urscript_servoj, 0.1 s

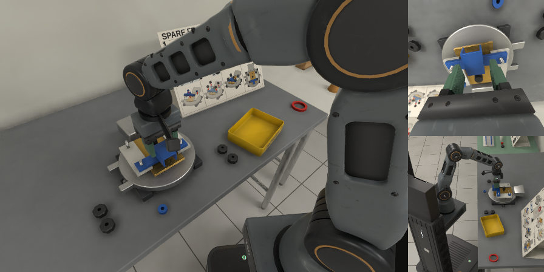R joints 39 14 109 0 56 17, 380 -261 131, 1 0 -100, 84 55 1, 52. Torso joints 456. Base. Camera 311 108 529, -8 -70 -71, -100 9 2
servoj([0.6882, 0.2472, 1.9073, 0.0086, 0.9856, 0.2975])
rq_move(115)
set_torso([0.456])
set_base([0.000, 0.000, 0.0000])

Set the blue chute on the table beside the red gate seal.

servoj([0.6978, 0.2953, 1.9187, 0.0034, 0.9233, 0.2899])
set_base([0.000, 0.000, 0.0001])
